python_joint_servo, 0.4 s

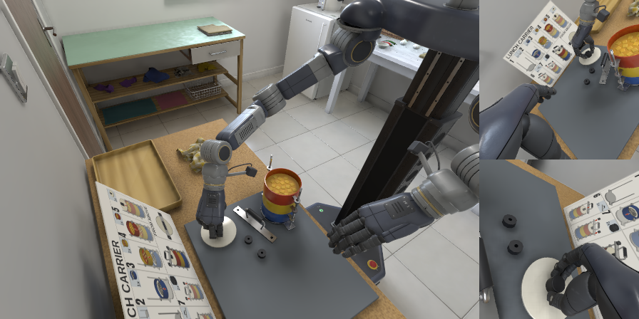R joints 16 56 -62 47 70 -54 -40, 629 -58 37, 0 -1 -100, 56 83 0, 19, tips 15 26 124, 24 61 125, 6 60 125, -9 40 58, -21 40 52. L joints 67 46 -62 126 53 -97 8, 408 213 226, 0 0 -100, -91 41 0, 96, tips 18 25 118, 23 -117 119, 4 -120 123, -14 -118 117, -33 -115 95. Torso joints 578. Base. Camera 782 318 707, -37 -62 -69, -87 49 2
right.servo_j([0.287, 0.973, -1.083, 0.823, 1.218, -0.940, -0.703])
right.gripper.move(0.019)
right.move_thumb(0.015, 0.026, 0.124)
right.move_index(0.024, 0.061, 0.125)
right.move_middle(0.006, 0.060, 0.125)
right.move_ring(-0.009, 0.040, 0.058)
right.move_little(-0.021, 0.040, 0.052)
left.servo_j([1.173, 0.802, -1.083, 2.198, 0.932, -1.685, 0.143])
left.gripper.move(0.096)
left.move_thumb(0.018, 0.025, 0.118)
left.move_index(0.023, -0.117, 0.119)
left.move_middle(0.004, -0.120, 0.123)
left.move_ring(-0.014, -0.118, 0.117)
left.move_little(-0.033, -0.115, 0.095)
torso.move(0.578)
base.move(0.000, 0.000, 0.000)

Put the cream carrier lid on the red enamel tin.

right.servo_j([0.347, 1.012, -1.089, 0.987, 1.170, -1.037, -0.557])
right.gripper.move(0.004)
right.move_thumb(0.017, 0.049, 0.118)
right.move_index(0.022, 0.051, 0.122)
right.move_middle(0.005, 0.050, 0.121)
right.move_ring(-0.010, 0.041, 0.057)
left.servo_j([1.175, 0.800, -1.084, 2.200, 0.932, -1.685, 0.142])
left.move_thumb(0.018, 0.026, 0.117)
left.move_middle(0.003, -0.120, 0.123)
left.move_little(-0.033, -0.114, 0.095)
